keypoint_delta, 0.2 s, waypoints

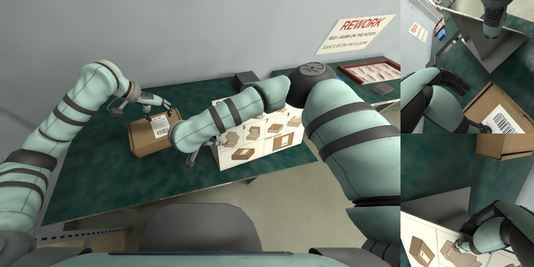R 73 440 248, 83 55 -2, -31 50 81, 0, tips 12 33 105, 18 45 105, 4 45 106. L -153 385 331, 0 100 0, -93 0 -38, 61, tips 13 -3 104, 18 -76 105, 4 -76 105. Base. Head 0 49. Camera 1345, 0 84 55, 100 0 0

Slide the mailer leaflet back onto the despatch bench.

R501500500500498497497503504t500498499i500502500m501502500 L500500500496499499504500502t500500500i500500500m500499499 B500500500
